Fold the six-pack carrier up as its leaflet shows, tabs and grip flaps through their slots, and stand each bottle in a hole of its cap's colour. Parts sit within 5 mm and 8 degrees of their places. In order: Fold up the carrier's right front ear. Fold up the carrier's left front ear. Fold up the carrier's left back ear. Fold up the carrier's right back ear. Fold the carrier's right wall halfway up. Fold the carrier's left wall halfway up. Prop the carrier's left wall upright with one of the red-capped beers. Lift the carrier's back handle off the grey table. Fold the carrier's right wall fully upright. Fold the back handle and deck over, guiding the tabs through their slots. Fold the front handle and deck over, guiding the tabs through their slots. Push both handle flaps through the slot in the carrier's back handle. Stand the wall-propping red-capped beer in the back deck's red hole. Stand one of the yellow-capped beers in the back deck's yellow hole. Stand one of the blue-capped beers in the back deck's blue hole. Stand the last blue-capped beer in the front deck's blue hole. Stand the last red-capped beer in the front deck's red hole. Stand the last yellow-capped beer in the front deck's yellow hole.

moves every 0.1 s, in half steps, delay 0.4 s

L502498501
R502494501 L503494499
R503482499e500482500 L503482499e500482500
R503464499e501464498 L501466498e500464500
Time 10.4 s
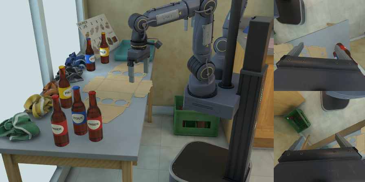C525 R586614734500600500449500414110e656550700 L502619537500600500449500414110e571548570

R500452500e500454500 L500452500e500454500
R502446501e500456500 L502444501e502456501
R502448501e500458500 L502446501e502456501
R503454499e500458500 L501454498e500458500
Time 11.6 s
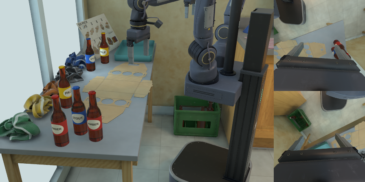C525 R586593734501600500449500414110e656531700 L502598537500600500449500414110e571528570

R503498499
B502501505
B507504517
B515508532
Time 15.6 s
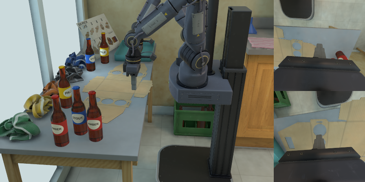C525 R499663691500600500484500401000e541536703 L495640550501600500486500401000e556530544

L466556581
L466558581501502503500e406544527
R502498501 L468558578
L473560567
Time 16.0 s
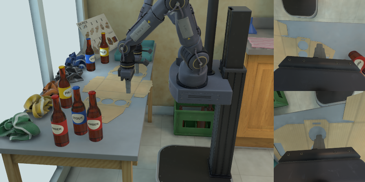C525 R498676689501600500483500401000e527544700 L488652567501600500485500401000e539536542

L478562556
L486558534500502500500
L494548515
R503508499 L498536506
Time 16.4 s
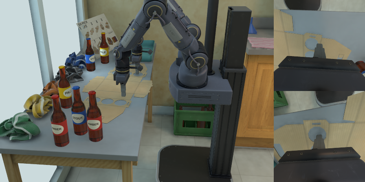C525 R498676689500600500483500401000e526545699 L481665583500600500484500401000e519544548

R501514498 L503522499
R498512496 L506510495
R494502491 L512502489
R490498486 L521500480
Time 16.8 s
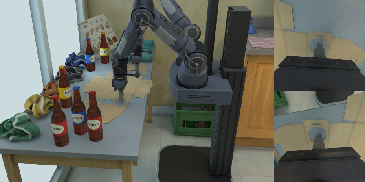C525 R498677689500600500483500401000e526545699 L478676590500600500483500401000e507552555

R486498481 L527500475
R486496478 L528500473
R484496477499500502500 L530498474
R484496477 L530498474
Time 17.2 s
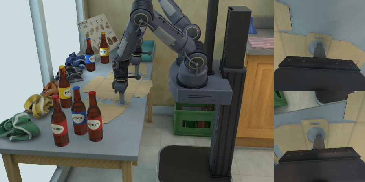C525 R497679688500600500483500401000e524547698 L479678589500600500483500401000e506554556

R486498481 L529496476
R490498486 L520496482
R496494492 L512494489
R498474496 L506476495
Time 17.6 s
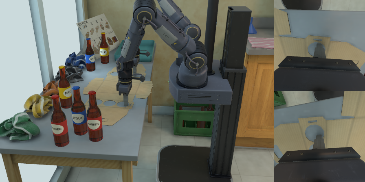C525 R494678684500600500483500401000e523547696 L485678583500600500483500401000e509551554

R500456500 L503456499
R504464501 L502464501
hold
hold
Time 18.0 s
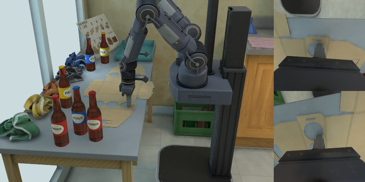C525 R491677681500600500483500401000e522547694 L488677580500600500483500401000e511549552

hold
R485494475500500500529 L521496519500498500500e501496506
R470490448500498500540 L541492538
R458486427500498500540 L556490553500498500500
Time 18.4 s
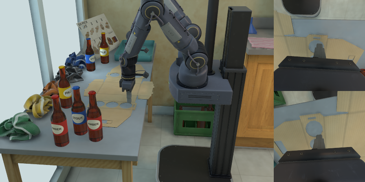C525 R492671681500600500483500401000e526544696 L488672580500600500483500401000e516546550

R452484418500498500540 L561492559500496500500
R448482413500498500540 L559502558
R447486412500498500540 L552516551500496500500
R454506422500498500540 L533528533
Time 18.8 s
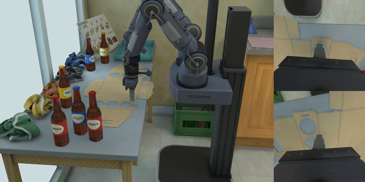C525 R487670674500600500484500401000e525544693 L494671585500600500484500401000e516545552

R462526435500498500540 L520532516
R477540460499498502540 L508526506
R491544482499498502500 L503516502
R499540497 L502508501
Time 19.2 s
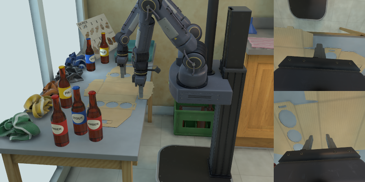C525 R476668656500600500485500401052e520547682 L505673596500600500487500401000e515542564

R500532500 L503506499
R502518501
R502510501 L500502500
hold
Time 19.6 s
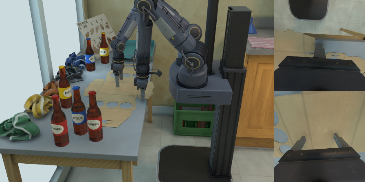C525 R472675649501600500486500401099e513554675 L506677597500600500487500401000e511545571

hold
hold
L500502507500502500500
L497504515
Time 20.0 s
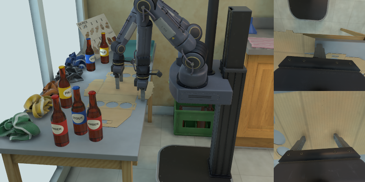C525 R471678649500600500487500401099e511557674 L506678597500600500487500401000e510545572

L499504519
L498504520
L501500513
L500496510
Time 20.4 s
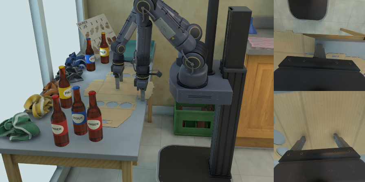C525 R471678649500600500487500401099e511557674 L506678597500600499486499401000e510546572

L500484510
L501472513
L504466519507500500500
L503468527512500501500
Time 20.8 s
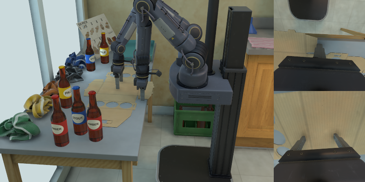C525 R471678649500600500487500401099e511557674 L506678599500600499486499401000e510546574

L503474534514500500500
L504482539516500499500
L505498545516500499500
L506510543516502499500
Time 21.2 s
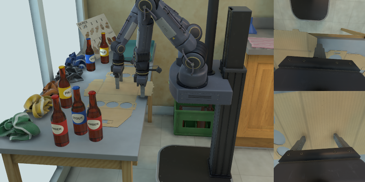C525 R471678649500600500487500401099e511557674 L506673601501600501486501401000e513544570

L508514545513502499500
L508512545510500500500
L507522539506500499500e477518537
L505530525503500499500
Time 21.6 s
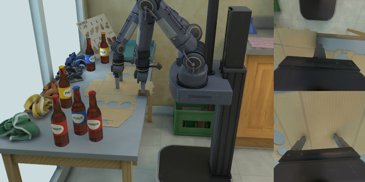C525 R471678649500600500487500401099e511557674 L507671609502599511486511402000e514543566

L504522512
hold
hold
L501494498
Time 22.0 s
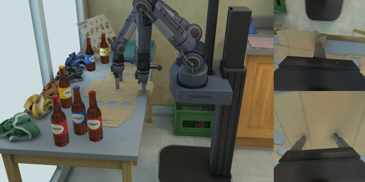C525 R471678649500600500487500401099e511557674 L508675617502599517486517402000e510546573

L501460491
L495428482
L474436470
L452468464496500499500
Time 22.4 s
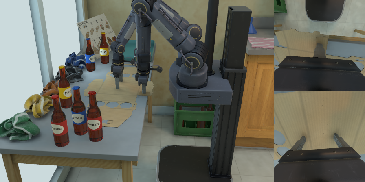C525 R471678649500600500487500401099e511557674 L508677618502599517486517402000e508547577

L427486462493500500500
L414490462493500500500
L404494470494500501500
L400500482493500503500e468534490
